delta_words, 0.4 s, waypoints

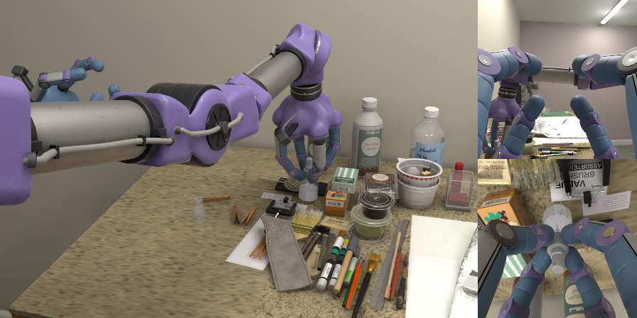R 135 525 1067, 8 98 16, -28 -13 95, 17, tips 0 -18 179, 19 0 179, 0 19 179, -19 0 178. L -274 313 1017, 76 -57 -32, -65 -58 -49, 52, tips 0 35 179, 36 0 179, 0 -36 179, -36 0 179. Camera 601, -1 42 91, 100 2 0

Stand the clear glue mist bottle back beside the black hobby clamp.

R down 9 tipright 1 close 14t500517490i477500486m500476486r520499488 L right 0 tipaway 0 open 1t500500500i501500500m500500500r500500500
